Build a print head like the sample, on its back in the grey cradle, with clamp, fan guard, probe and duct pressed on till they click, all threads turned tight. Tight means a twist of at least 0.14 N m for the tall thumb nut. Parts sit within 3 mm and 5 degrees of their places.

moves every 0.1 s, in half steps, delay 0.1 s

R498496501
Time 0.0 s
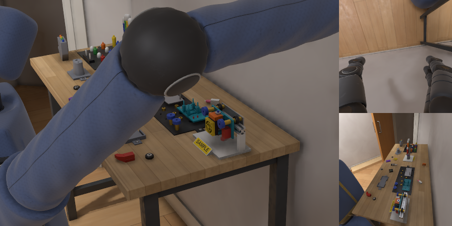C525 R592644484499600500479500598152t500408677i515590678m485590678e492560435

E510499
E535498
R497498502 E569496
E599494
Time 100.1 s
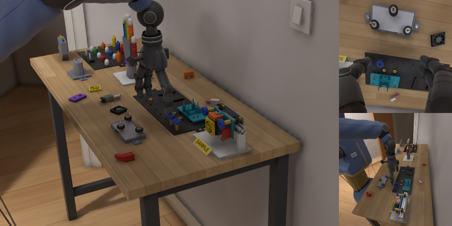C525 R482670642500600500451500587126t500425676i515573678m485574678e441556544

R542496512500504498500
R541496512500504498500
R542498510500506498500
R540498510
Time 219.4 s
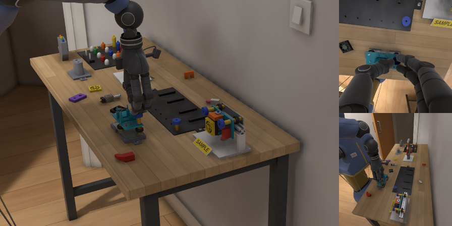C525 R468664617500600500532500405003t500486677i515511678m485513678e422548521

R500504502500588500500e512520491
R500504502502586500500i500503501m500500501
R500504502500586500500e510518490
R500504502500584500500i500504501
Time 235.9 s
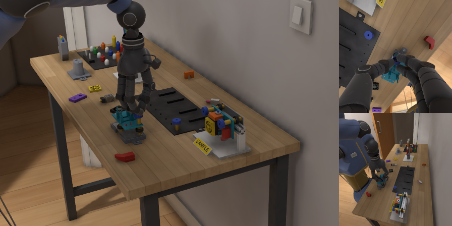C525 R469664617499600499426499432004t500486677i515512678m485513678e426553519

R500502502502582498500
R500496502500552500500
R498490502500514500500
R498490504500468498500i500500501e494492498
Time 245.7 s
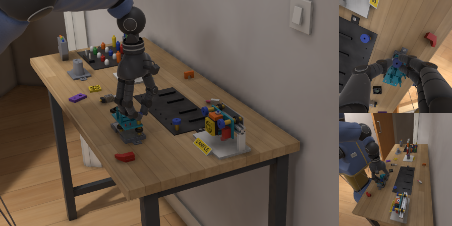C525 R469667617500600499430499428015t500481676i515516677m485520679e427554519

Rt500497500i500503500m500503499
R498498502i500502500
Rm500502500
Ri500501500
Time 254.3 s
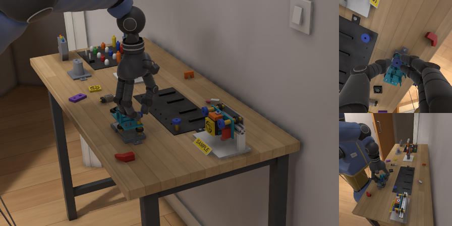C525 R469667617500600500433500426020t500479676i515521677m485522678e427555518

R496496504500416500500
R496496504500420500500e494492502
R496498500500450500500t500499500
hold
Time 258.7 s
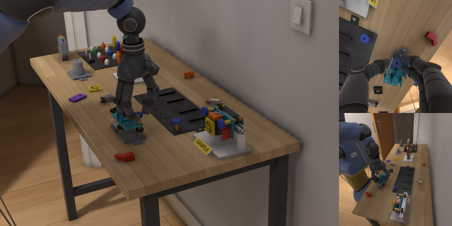C525 R469668617500600500429500429028t500474676i515524678m485525678e427555519

hold
Rt500499500
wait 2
R496488502
R496480502
R498472502
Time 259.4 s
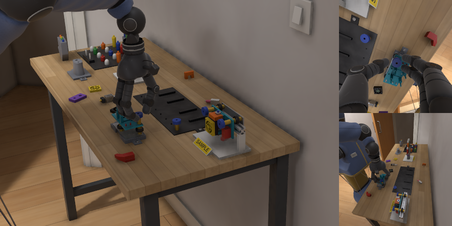C525 R468666617500600500429500429031t500472676i515525678m485526678e426554519

R498470502
R498480502
hold
hold
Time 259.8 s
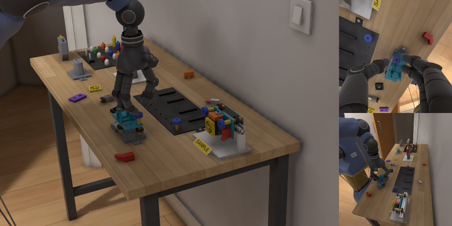C525 R468662617500600500429500429031t500472676i515525678m485526678e425553519

R512486505m500499500
R528476511t500505499i500497500m500496499
R549482518500502500500t500502500i500499500m500499500e513494531
R569494523500506500500t500506498i500495499m500494498e524498543
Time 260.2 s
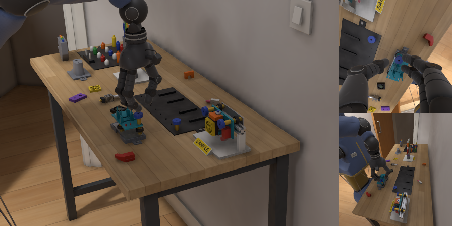C525 R472660618500600500429500429029t500473676i515525678m485525678e425552520

R585506528500506498500t500499500i500501500m500501500
R587516528500506498500t500498501
R567534521500506498500i500502501
R543546514
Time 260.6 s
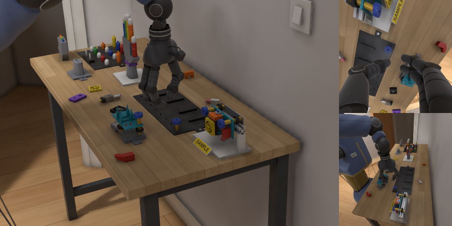C525 R489661623499600500427499432026t500475676i515524677m485524678e432553531

R520544507e523524513
R506532504
R498516502
R498506502
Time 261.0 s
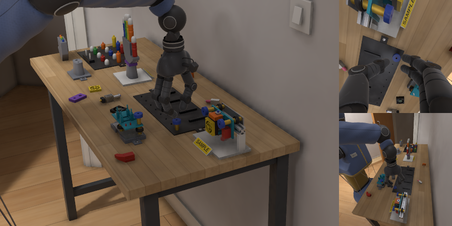C525 R495671625500600500426500433028t500474677i515525678m485525678e437557535

hold
hold
hold
R498510500498486500500
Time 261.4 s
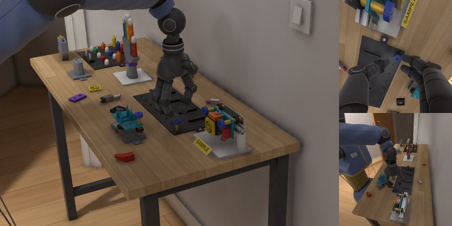C525 R495672625500600500426500433028t500474677i515525678m485525678e438558535

R498522498498472500500
R498526500500478500500
R498522500
R498514500
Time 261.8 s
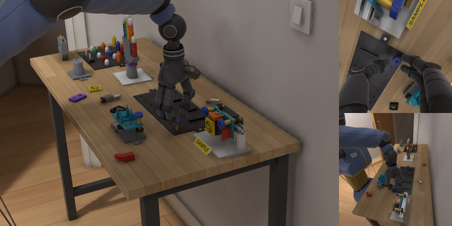C525 R495677625500600500436500424028t500474677i515525678m485525678e439560535

R498504502
hold
hold
R498498502
hold
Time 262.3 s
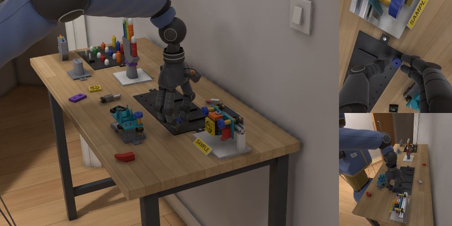C525 R495678625500600500435500424028t500474677i515525678m485525678e440560535

Rt500504500i500495500m500496500
Rt500505500
Rt500505500i500494500m500496500
Rt500505500i500494500m500496500
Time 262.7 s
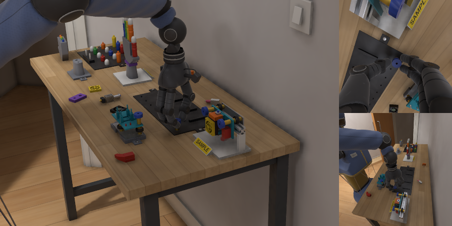C525 R496678625500600500435500424019t500478677i515520678m485521678e440560535

Rt500505500i500494500m500496500
Rt500500499i500499500m500495500
Rt500503499i500497499m500499500
Rt500506498i500495498m500498499
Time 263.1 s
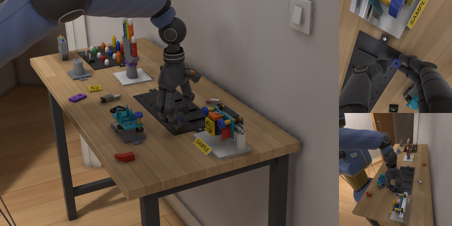C525 R495678625500600500435500424016t500479677i515518679m485519678e440560535

Rt500507498
Rt500505498i500496498
Rm500497499
hold
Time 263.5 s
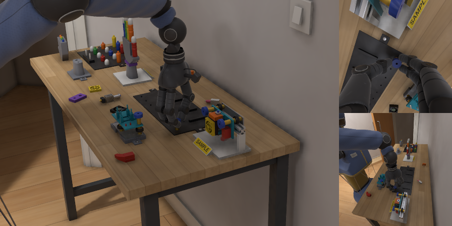C525 R496678625500600500435500424015t500481676i515518678m485520678e440560535

Rt500504499
R498494502
R498482502
R496466502
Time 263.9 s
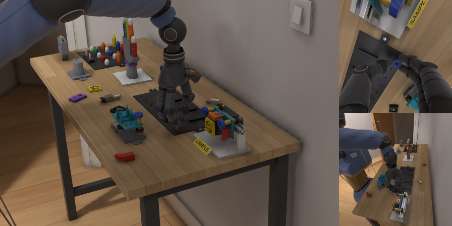C525 R496677625500600500435500424015t500480677i515517678m485520678e439560535

R492448504t500505498m500496498e484476501
R484438505500502500500e480470503
R461436514500512500500e478472499
R439442521500522500500
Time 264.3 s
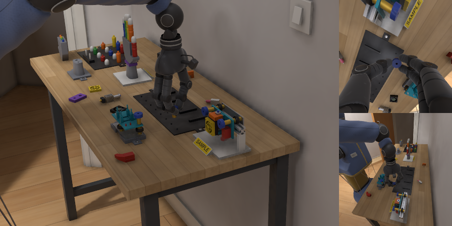C525 R493667626500600500434500425015t500481676i515517678m485519678e436555535

R421462528500528500500i500495499
R408482532498532502500t500506498m500496499
R406494534500532502500e496496500
R410498536500530502500i500495498e496496500
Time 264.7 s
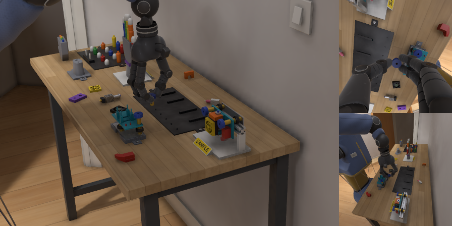C525 R476660632501600500419500441015t500481676i515517679m485519678e432551533

R421502530500526502500e502502500
R435508523500520502500e506506500
R459516514
R480520507500504502500
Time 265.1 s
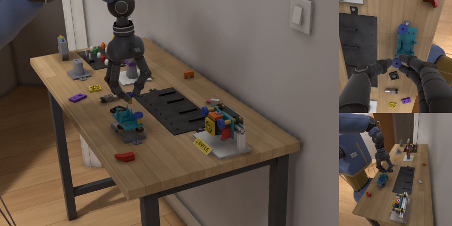C525 R460661637501600499410500456015t500481676i515517678m485519678e431550534

R492514506
R496506504
hold
hold
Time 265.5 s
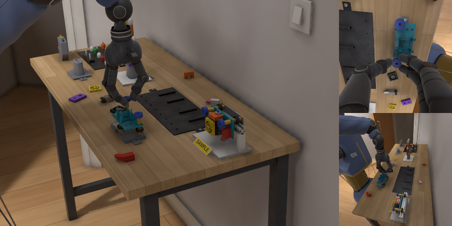C525 R459664638500600499410500457015t500481676i515517678m485519678e433551535

hold
R500502500502498500500
R500506500502496500500
R498504500
R498502502
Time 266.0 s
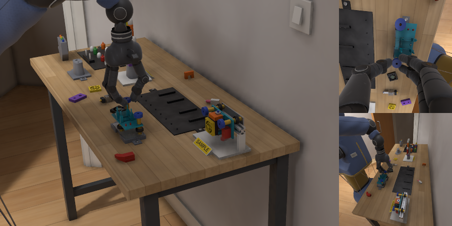C525 R459665638500600500411500455015t500481676i515517678m485519678e433552534

hold
R498502502
R498502502
R498502502
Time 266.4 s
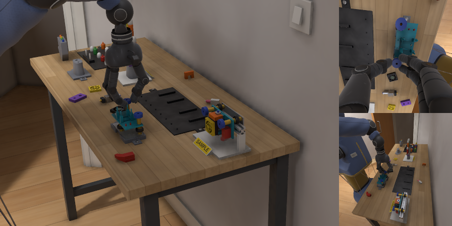C525 R459666638500600500411500455015t500481676i515517678m485519678e434553534

hold
hold
hold
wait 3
R496498502500538500500e504506498
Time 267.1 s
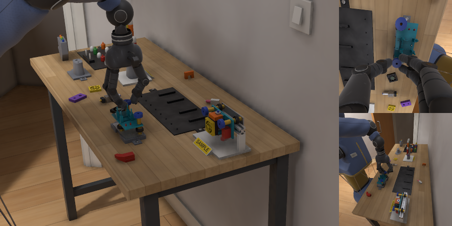C525 R459667638500600500411500455015t500481676i515517678m485519678e434553534

R496498502500578500500
R498498500500594500500e508514494
R498498498500596500500
R496498498500596500500
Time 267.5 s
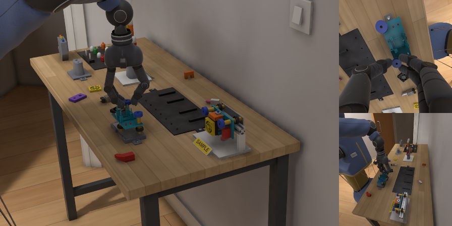C525 R459667637500600500400500509015t500481676i515517678m485519678e435555533

R496498500500594500500e508516494
R496498500500594500500
R496496500500588500500
R498498500500556500500e504510496
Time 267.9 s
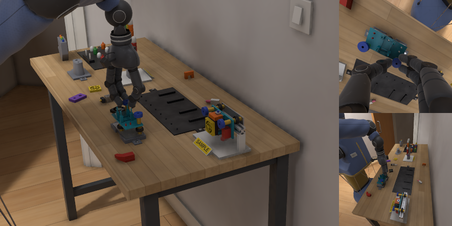C525 R459667637500600500431500572015t500481676i515517678m485519678e436558532

R498498502
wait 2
Rt500504499i500497499m500497499
Rt500501500i500499500m500499500
Rt500499500i500501500m500501500
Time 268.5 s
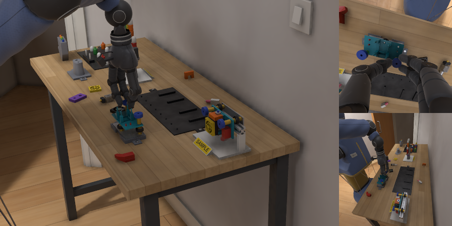C525 R459667637500600500443500582018t500479677i515518678m485520678e437558532

Rt500498500i500502500m500502500
Rt500497500i500503500m500503500
hold
Rm500501500
Rm500499500
Ri500501500
Re496494500
R498494502i500501500m500501500e490484502
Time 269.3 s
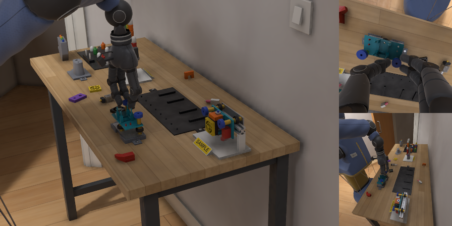C525 R459667637500600500443500582022t500477677i515521678m485522678e437558532

R496482502m500501500e484476501
R496474500e480474501
R498476502e486484499
R500484502e494494498
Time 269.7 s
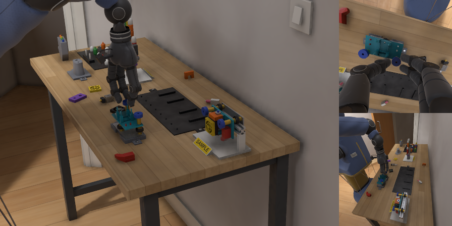C525 R458663637500600500443500582022t500477677i515522678m485522678e432552533

R500492500
hold
hold
hold
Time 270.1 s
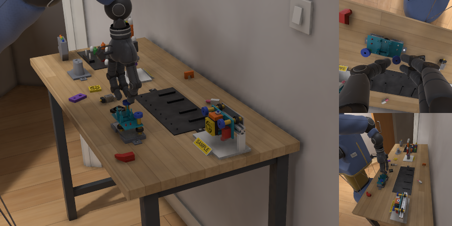C525 R459662637500600500443500582022t500477677i515522678m485522678e432551533

Rt500506500i500494500m500495500
hold
R498496502t500506500i500494500m500495500
Rt500505500i500495500m500495500
Rm500495500
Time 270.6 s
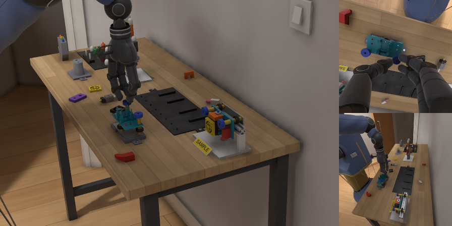C525 R459662637500600500443500582009t500484677i515515679m485516678e432551533

Rt500504499i500497499m500498500
R498498502500480500500t500501500m500498500
R498498504500442500500
R500498504498416500500e494490506
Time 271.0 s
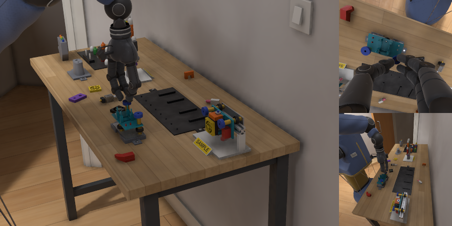C525 R459662637500600500433500575004t500486677i515512678m485514678e432551533

R500498504498408500500
R498496506500406500500e492488506
R498496504500404500500
R498498504500402498500e492488504
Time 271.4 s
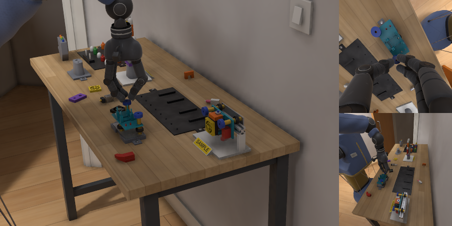C525 R459662637500600500400500505004t500486677i515512678m485513678e430548535

R498498506500402498500
R498500504500418500500e494490504
R498506502500456500500
R498510502500502500500
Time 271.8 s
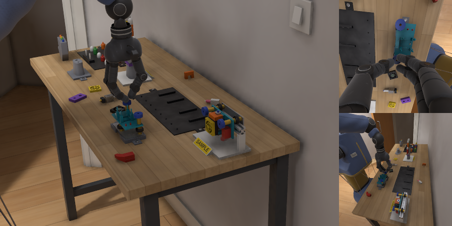C525 R459663638500600500413500451003t500486677i515512678m485513678e428545536

R498508500500552500500i500501500
R500506498500584500500e512522491
R500506498500596500500i500502502
R498506498500600498500i500503502e512520491
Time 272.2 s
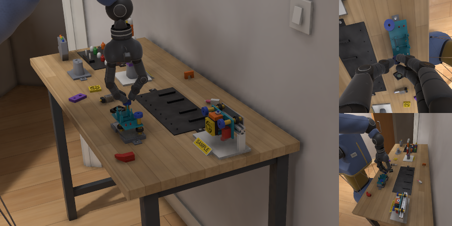C525 R459663638500600500400500491003t500486677i515511677m485512677e430547535

R498506498500600498500m500501502
R496506498500600500500e514522491
R496506498500600500500i500504503
R496506498500598500500i500505503m500502502e510518492
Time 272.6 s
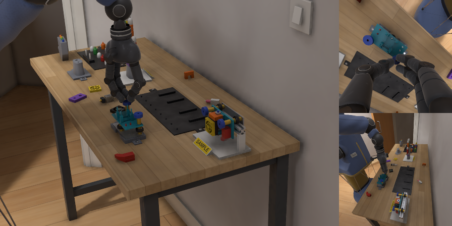C525 R459663637500600500420500560002t500486677i515510677m485512678e432551533

R494506498500598500500
R494506498498598500500i500506503e512518497
R496502500498568502500i500507502e504504500
R496494500500526502500e492488502
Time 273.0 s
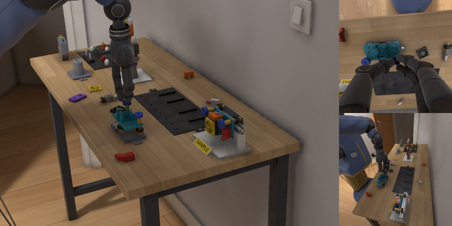C525 R458663637500600500477500597003t500486677i515510678m485513678e433553532

R498494500500474500500
R500496502498430498500i500501500e492486506
R500496504498408500500i500497499m500499499
R500496504498404500500e490486506
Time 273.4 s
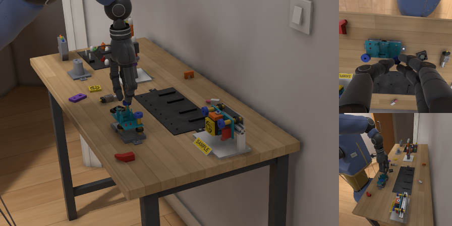C525 R459662637500600500442500582005t500486677i515515679m485513679e431550534

R500498502500404500500
R498496504500404500500e492488504
R500496504500402498500
R500498504500404498500e492486508
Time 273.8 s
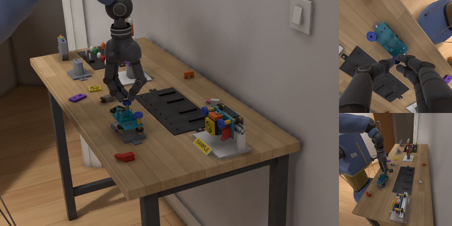C525 R459662637500600500405500531004t500486677i515513679m485512678e429547535

R498498504500404500500
R496496506500404500500e492488508
R498500504500418498500
R498508504500456498500
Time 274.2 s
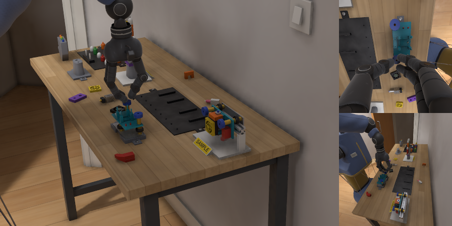C525 R459662638500600500408500461004t500486677i515513679m485512678e427544537

R498512502500502500500
R498508500500552500500e510514496
R500508498500584500500e512518493
R500508498500598500500e515522489
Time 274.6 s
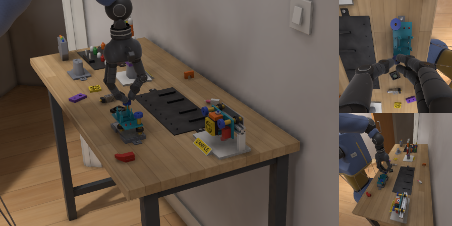C525 R459663638500600500402500482002t500486677i515511677m485512677e428545536

R500506498500600500500m500501501e517524489
R498506498500600500500
R498508498500598500500i500503501m500501501e515522489
R496506498500596500500e504508494
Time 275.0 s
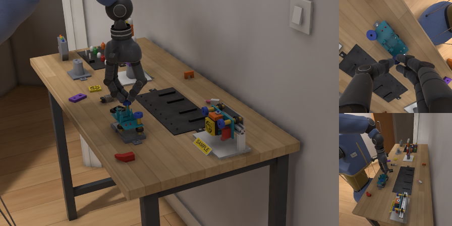C525 R459663637500600500411500545002t500486677i515511677m485512677e430548535

R496506498498592500500i500503502e500502498
R494506498498594500500i500504502m500502501
R494506498500596500500e510516492
R496502498500574500500m500502502
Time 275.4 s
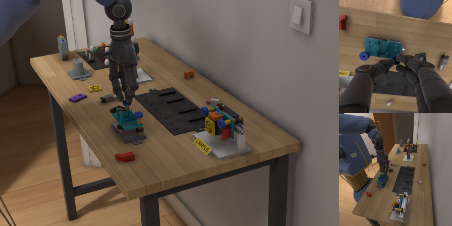C525 R459663637500600500460500592003t500486677i515511677m485512677e430549534

R496494500498534500500i500505503
R498492502498484500500
R500494502498438500500i500502500e494492504
R500496502500414500500i500498499m500498499
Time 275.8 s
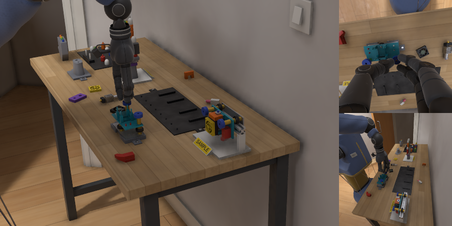C525 R459662637500600500469500595006t500486677i515515680m485514679e430549533

R498496504500410500500e494490504
R500498504500410498500i500498499e502500502
R500498504500408498500
R500498502498404500500
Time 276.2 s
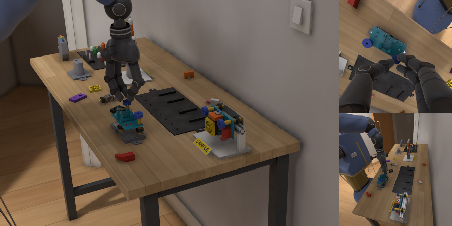C525 R459662637500600500416500554004t500486677i515513679m485513679e429547535

R500496504498404500500e494488508
R498498506500404500500
R496498506500404498500e490488506
R496500504500408498500
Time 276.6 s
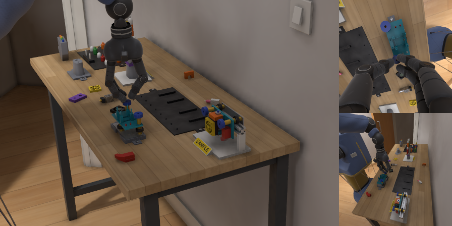C525 R459662638500600500401500484004t500486677i515513678m485513678e428545536

R498504504500440500500
R498510502500482500500
R498508500500532500500e508510496
R500506498500574500500e512516493
